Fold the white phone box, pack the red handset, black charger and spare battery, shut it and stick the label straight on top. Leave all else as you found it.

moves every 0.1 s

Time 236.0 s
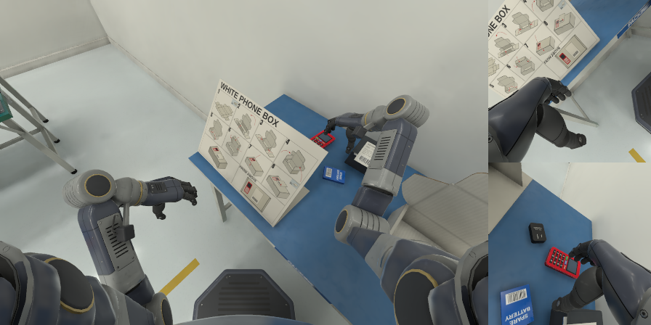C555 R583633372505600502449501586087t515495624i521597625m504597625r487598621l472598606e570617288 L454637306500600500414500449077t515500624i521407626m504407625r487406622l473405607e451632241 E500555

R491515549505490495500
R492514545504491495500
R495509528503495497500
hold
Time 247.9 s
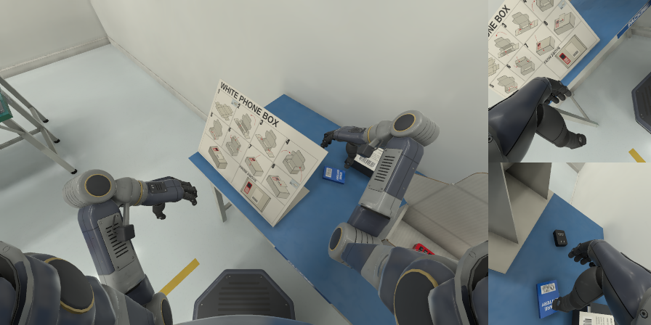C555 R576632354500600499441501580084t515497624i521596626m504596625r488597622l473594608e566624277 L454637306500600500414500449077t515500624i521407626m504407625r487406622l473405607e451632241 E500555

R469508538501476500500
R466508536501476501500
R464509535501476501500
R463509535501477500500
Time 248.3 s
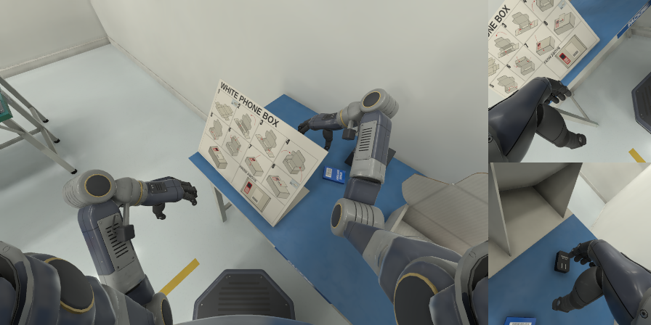C555 R560636370500600499415500553084t515497624i521596626m504596625r488597622l473594608e568616290 L454637306500600500414500449077t515500624i521407626m504407625r487406622l473405607e451632241 E500555

R462509535501477500500
R465509532501479500500
R479505519501487500500
R493501506
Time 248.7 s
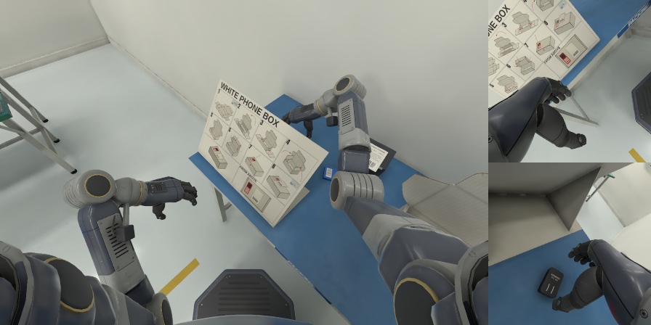C555 R549639381500600499405501531084t515497624i521596626m504596625r488597622l473594608e566604303 L454637306500600500414500449077t515500624i521407626m504407625r487406622l473405607e451632240 E500555

hold
hold
hold
hold
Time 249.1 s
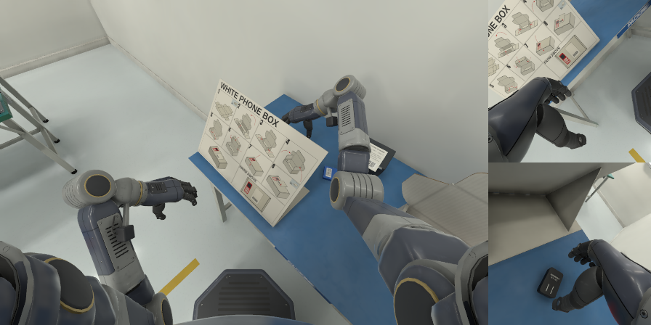C555 R549639381500600500405500531084t515497624i521596626m504596625r488597622l473594608e566604303 L454637306500600500414500449077t515500624i521407626m504407625r487406622l473405607e451632240 E500555

R500500499
R500500499
hold
hold
R500513499t500501500r500499500
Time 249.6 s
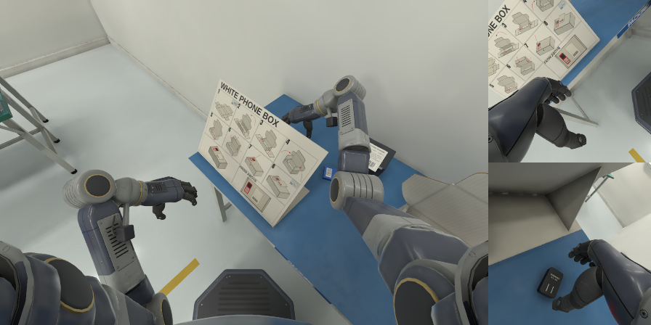C555 R549639381500600500405500531084t515497624i521596626m504596625r488597622l473594608e566604303 L454637306500600500414500449077t515500624i521407626m504407625r487406622l473405607e451632240 E500555

R501526499t500502500i500498500m500498500r500498500l499502499
R500529498t500506501
R500526498t500503500i500498500m500497500r500497500l500501500
R500524498t500506500i500498500
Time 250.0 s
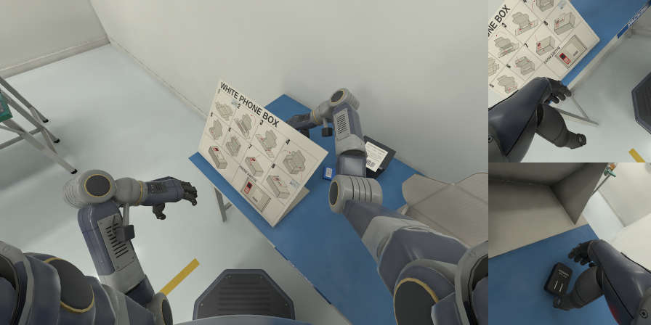C555 R549649381500600500405500531079t515500625i521594626m504595625r488595622l473592608e565606301 L454637306500600500414500449077t515500624i521407626m504407625r487406622l473405607e451632240 E500555

R500520499t500514500i500494501m500496500
R500511499t500502500i500499500m500499500
Rt500496500
Rt500492499i500502499
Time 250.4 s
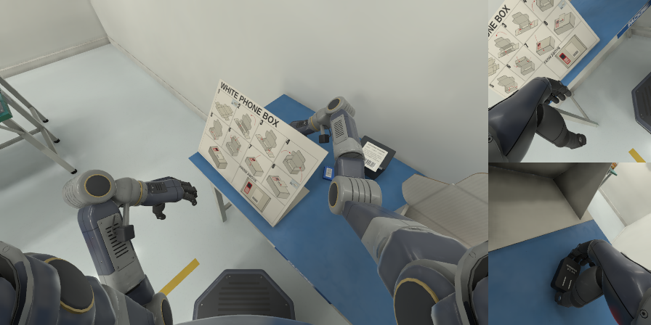C555 R549657381500600500405500531071t515506625i521592626m504592625r488593622l473594607e565606301 L454637306500600500414500449077t515500624i521407626m504407625r487406622l473405607e451632240 E500555

Rt500502499i500498499m500496500r500496500l500498501
Rt500503500i500496500m500495500r500495500l500497501
Rt500506500i500495500m500495500r500495500l500497501
Rt500505500i500494500m500495500r500495500l500497501
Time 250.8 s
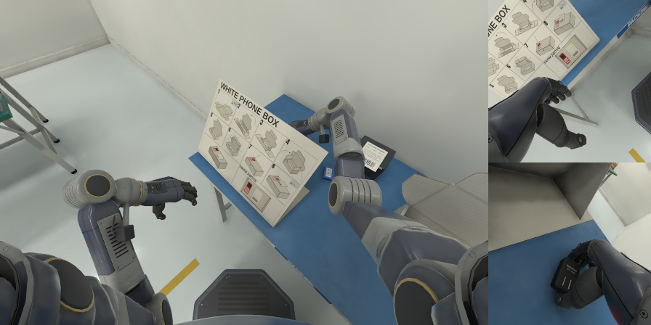C555 R549657381500600500405500531068t515506624i521589625m504588625r488589622l473592608e565606301 L454637306500600500414500449077t515500624i521407626m504407625r487406622l473405607e451632240 E500555

Ri500495500m500495500r500495500l500493501
Rt500504500i500495500m500495500r500495500
Rt500499500i500495500m500499500r500495500l500495500
Rt500508500i500496500m500498500r500495500l499496500
